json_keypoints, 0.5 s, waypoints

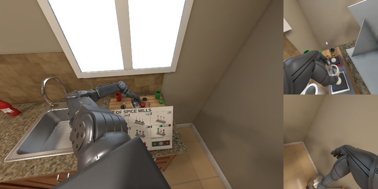R 429 -199 1472, 0 0 -100, 100 0 0, 81, tips 13 -10 103, 18 89 104, 3 90 105, -11 90 102, -24 88 86. L 334 526 1046, -7 -38 -92, -98 21 -2, 18, tips 12 -18 104, 12 -60 105, 6 -38 53, -8 -36 47, -18 -35 43. Base. Head 58 42. Camera 96 73 1619, 39 63 -67, 85 -53 0
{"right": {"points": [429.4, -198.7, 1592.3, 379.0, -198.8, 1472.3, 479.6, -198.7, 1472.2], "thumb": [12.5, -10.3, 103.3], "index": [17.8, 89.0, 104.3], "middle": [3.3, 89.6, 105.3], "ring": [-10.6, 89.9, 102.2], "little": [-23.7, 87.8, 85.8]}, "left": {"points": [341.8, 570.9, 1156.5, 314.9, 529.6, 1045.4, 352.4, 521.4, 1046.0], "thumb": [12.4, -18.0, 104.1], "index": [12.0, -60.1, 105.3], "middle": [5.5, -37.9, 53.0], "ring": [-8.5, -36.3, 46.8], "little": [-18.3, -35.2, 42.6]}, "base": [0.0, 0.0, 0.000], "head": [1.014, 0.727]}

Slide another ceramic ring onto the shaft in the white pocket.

{"right": {"points": [429.2, -199.0, 1592.3, 378.9, -198.9, 1472.3, 479.5, -198.8, 1472.3]}, "left": {"points": [341.6, 570.3, 1096.7, 322.3, 528.0, 985.5, 345.1, 523.1, 985.9], "thumb": [12.9, -33.4, 100.7], "index": [14.9, -44.2, 101.5], "middle": [5.5, -37.0, 53.8], "ring": [-8.6, -36.5, 46.7], "little": [-18.0, -35.2, 42.5]}, "base": [0.0, -0.1, 0.000]}
